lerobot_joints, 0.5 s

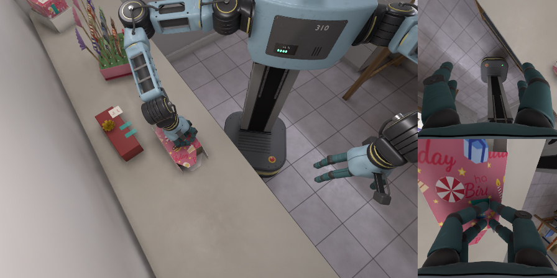R joints 69 86 -81 114 -80 78 72, 370 -337 932, -11 25 -96, -67 70 26, 0, tips 19 -5 128, 19 11 131, -19 10 131, -19 -8 131. L joints 106 29 -90 83 -77 99 -35, 509 114 1120, 0 0 -100, 0 -100 0, 112, tips 19 66 131, 19 -66 131, -19 -66 131, -19 66 131. Torso joints 729. Base. Camera 718 -192 1680, -43 -8 -90, -14 99 -2
{"right_j1.pos": 69.0, "right_j2.pos": 86.1, "right_j3.pos": -81.4, "right_j4.pos": 113.6, "right_j5.pos": -80.1, "right_j6.pos": 78.4, "right_j7.pos": 71.8, "right_grip.pos": 0, "right_thumb_x.pos": 18.6, "right_thumb_y.pos": -4.8, "right_thumb_z.pos": 128.0, "right_index_x.pos": 18.6, "right_index_y.pos": 10.8, "right_index_z.pos": 130.7, "right_middle_x.pos": -18.6, "right_middle_y.pos": 9.7, "right_middle_z.pos": 130.7, "right_ring_x.pos": -18.6, "right_ring_y.pos": -7.9, "right_ring_z.pos": 130.8, "left_j1.pos": 105.6, "left_j2.pos": 29.2, "left_j3.pos": -89.7, "left_j4.pos": 83.4, "left_j5.pos": -77.3, "left_j6.pos": 99.3, "left_j7.pos": -34.7, "left_grip.pos": 100, "left_thumb_x.pos": 18.6, "left_thumb_y.pos": 66.1, "left_thumb_z.pos": 131.0, "left_index_x.pos": 18.6, "left_index_y.pos": -66.1, "left_index_z.pos": 131.0, "left_middle_x.pos": -18.6, "left_middle_y.pos": -66.1, "left_middle_z.pos": 131.0, "left_ring_x.pos": -18.6, "left_ring_y.pos": 66.1, "left_ring_z.pos": 131.0, "t1.pos": 729.3, "forward.pos": 0.0, "left.pos": 0.0, "turn_left.pos": 0.0}

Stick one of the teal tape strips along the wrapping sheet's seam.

{"right_j1.pos": 68.7, "right_j2.pos": 86.7, "right_j3.pos": -81.5, "right_j4.pos": 114.9, "right_j5.pos": -80.2, "right_j6.pos": 77.7, "right_j7.pos": 72.4, "right_grip.pos": 20, "right_thumb_x.pos": 18.6, "right_thumb_y.pos": -20.2, "right_thumb_z.pos": 131.3, "right_index_x.pos": 18.6, "right_index_y.pos": 19.4, "right_index_z.pos": 131.0, "right_middle_x.pos": -18.6, "right_middle_y.pos": 14.8, "right_middle_z.pos": 130.7, "right_ring_x.pos": -18.6, "right_ring_y.pos": -15.9, "right_ring_z.pos": 130.8, "left_j1.pos": 105.7, "left_j2.pos": 29.2, "left_j3.pos": -89.7, "left_j4.pos": 83.4, "left_j5.pos": -77.2, "left_j6.pos": 99.4, "left_j7.pos": -34.6, "left_grip.pos": 100, "left_thumb_x.pos": 18.6, "left_thumb_y.pos": 66.1, "left_thumb_z.pos": 131.0, "left_index_x.pos": 18.6, "left_index_y.pos": -66.1, "left_index_z.pos": 131.0, "left_middle_x.pos": -18.6, "left_middle_y.pos": -66.1, "left_middle_z.pos": 131.0, "left_ring_x.pos": -18.6, "left_ring_y.pos": 66.1, "left_ring_z.pos": 131.0, "t1.pos": 729.2, "forward.pos": 0.0, "left.pos": 0.0, "turn_left.pos": 0.0}
